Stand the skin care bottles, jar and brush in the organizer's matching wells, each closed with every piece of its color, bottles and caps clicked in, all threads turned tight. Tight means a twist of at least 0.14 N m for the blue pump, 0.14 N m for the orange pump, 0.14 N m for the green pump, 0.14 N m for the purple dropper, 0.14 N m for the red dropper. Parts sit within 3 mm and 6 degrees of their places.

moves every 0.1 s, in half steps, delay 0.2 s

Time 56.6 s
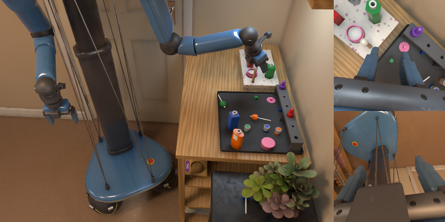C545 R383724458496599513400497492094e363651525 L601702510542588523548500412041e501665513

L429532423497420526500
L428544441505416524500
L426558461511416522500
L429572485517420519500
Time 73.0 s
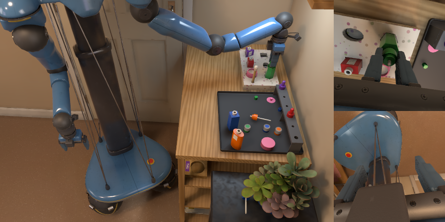C545 R383772458496599513400497492094e363699525 L626717543500600499485499401027e550679531

L500502500500616500500
L500502500500616500500
L500502500500616498500
L500502500500616498500
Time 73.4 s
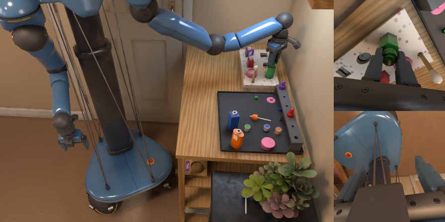C545 R383772458496599513400497492094e363699525 L626717542500600499410500456027e550678531

L500502500500616498500
L500502500500616498500
L500502500500616498500
L500502500500616498500
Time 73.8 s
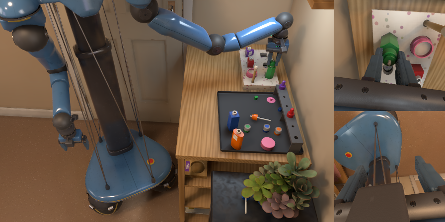C545 R383772458496599513400497492094e363699525 L626717542500600499410500543027e550678531

L502502500500618498500
L502502500500618500500
L502502500500616500500
L500502500500616498500
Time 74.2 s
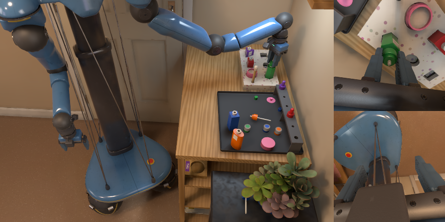C545 R383772458496599513400497492094e363699525 L626717543500600500467500594027e550678530

L500502500500618498500
L502502500500616500500
L502502498500616500500
L500502498500616500500
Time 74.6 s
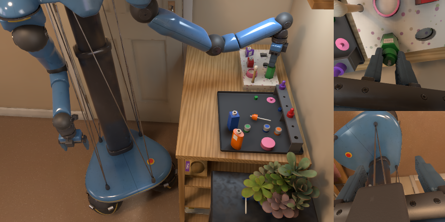C545 R383772458496599513400497492094e363699525 L626717543500600500562500579027e550678530

L500502498500616500500
L500502500500616500500
L500502500500616500500
L500502500500618500500
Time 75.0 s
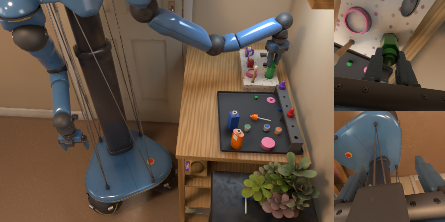C545 R383772458496599513400497492094e363699525 L626717543500600500599500512027e550679530

L500502498500618500510
L500502498500616500509
L500502498500608500500
L500502500500568500500
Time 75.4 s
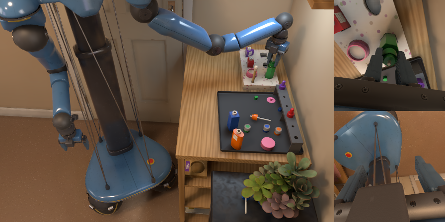C545 R383772458496599513400497492094e363699525 L626717543500600500571500430027e550679530

hold
hold
hold
hold
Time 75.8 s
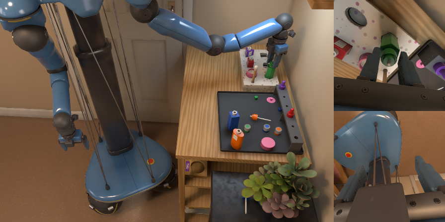C545 R383772458496599513400497492094e363699525 L626718543500600500537500407036e549679530

hold
L500498498500450500500
L500498498500400500500
L500498500500386500500
L498500500498386500500
L498500500498384500500
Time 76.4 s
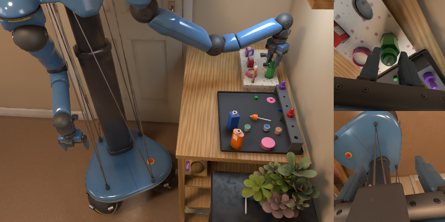C545 R383772458496599513400497492094e363699525 L626718542500600500569500428036e550679530

L500500500500384500500
L500498500500384502500
L500498500500384502500
L500500502500382500500
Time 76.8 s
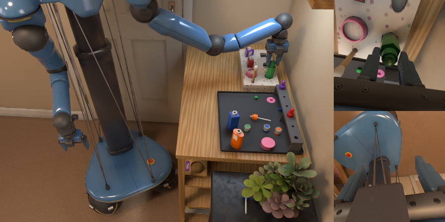C545 R383772458496599513400497492094e363699525 L626718542501600500600499508036e549679530

L500500500500384500500
L500500500500384500500
L500498500500384500500
L500500500500384500500
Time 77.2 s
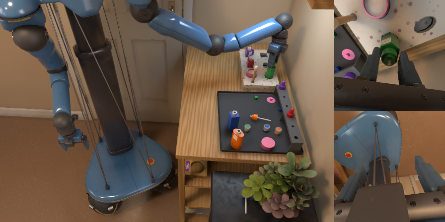C545 R383772458496599513400497492094e363699525 L626718543500600500556500583036e549679530

L500500500500382500500
L500498500498382500500
L498498500498384500500
L498500500500384500500
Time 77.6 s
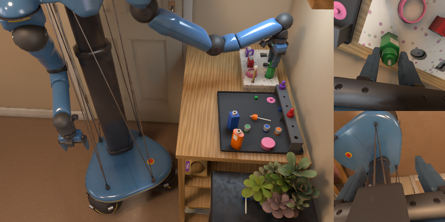C545 R383772458496599513400497492094e363699525 L626718543500600500470500595036e550679530

L500500500500384500500
L500498500500384500500
L500498500500384500500
L500500500500384500500
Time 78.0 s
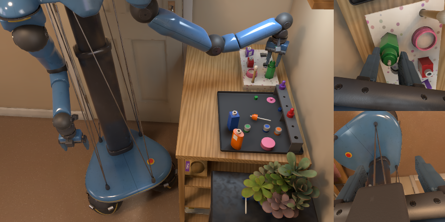C545 R383772458496599513400497492094e363699525 L626717543500600500403500525036e549679530

L500500500498384500500
L500500500498384500500
L500498500500384500483
L500498500500384500500
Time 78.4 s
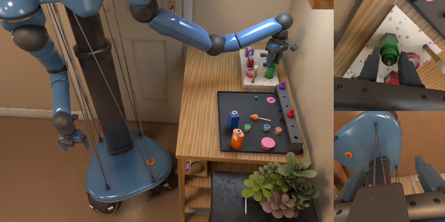C545 R383772458496599513400497492094e363699525 L626717543500600500414500449036e549679530

L500500500500392500500
L500500500500432500500
hold
hold
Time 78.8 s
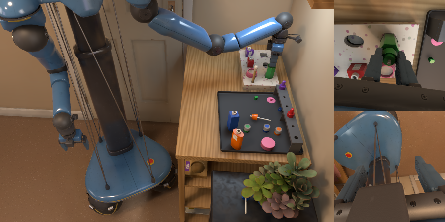C545 R383772458496599513400497492094e363699525 L626717543501600500483500402027e549679531

L498500500500500500500
hold
hold
L500502500500550500500
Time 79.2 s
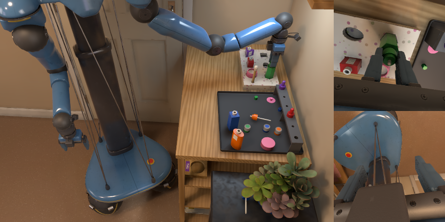C545 R383772458496599513400497492094e363699525 L626717543501600500493500400027e549679530

L500502500500600500500
L500504500500616500500
L500504500500616500500
L500504500500616500500
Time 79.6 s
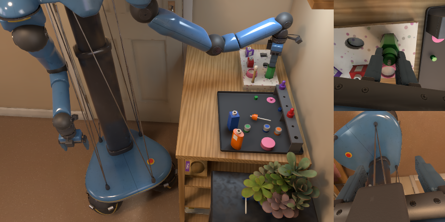C545 R383772458496599513400497492094e363699525 L626717543501600499447500415027e550678531

L500504500502616500500
L500504500502616500500
L500504500500616500500
L500504500500618500500
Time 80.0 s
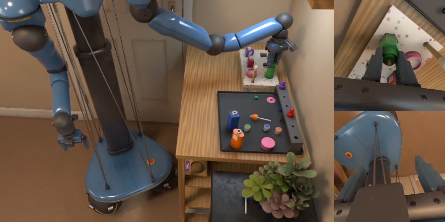C545 R383772458496599513400497492094e363699525 L626717542500600500403500477027e550678530

L500504500500616500500
L500504500500616500500
L500504500500616498500
L500504500500616498500
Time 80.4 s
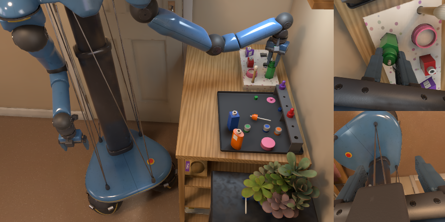C545 R383772458496599513400497492094e363699525 L626717543500600500429500570027e550678530

L500504500500618500500
L500504500500618500500
L500504500500616500500
L500504500500616500500
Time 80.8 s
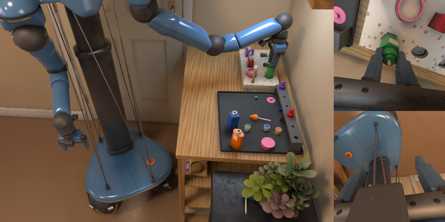C545 R383772458496599513400497492094e363699525 L626718543500600500500500600027e549679530

L500504500500616500500
L500504498500616500500
L500504498500616500500
L500504498500616500500
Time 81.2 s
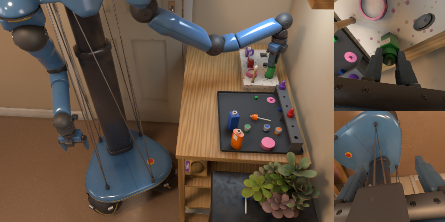C545 R383772458496599513400497492094e363699525 L626718543500600500584500554027e549679531

L500504498500618500500
L500504498500618500500
L500504498500616498510
L500504498500616498509
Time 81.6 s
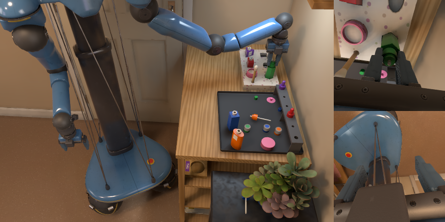C545 R383772458496599513400497492094e363699525 L626718543500600500598500478027e550678531

L500504498500608500500
L500504498500568500500
hold
L500500500
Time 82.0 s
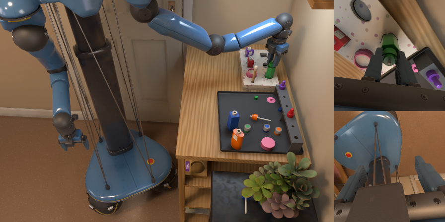C545 R383772458496599513400497492094e363699525 L626718543500600500547500412027e550678530

L500498500500500500500
hold
hold
L500498500500450500500
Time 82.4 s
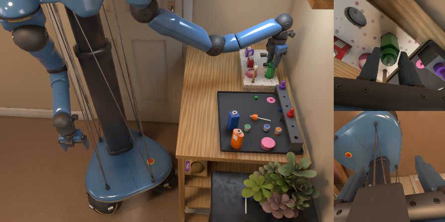C545 R383772458496599513400497492094e363699525 L626718542500600500537500407036e549679530

L500498500500400500500
L500500500500386500500
L500500500500384500500
L500500500500382500500
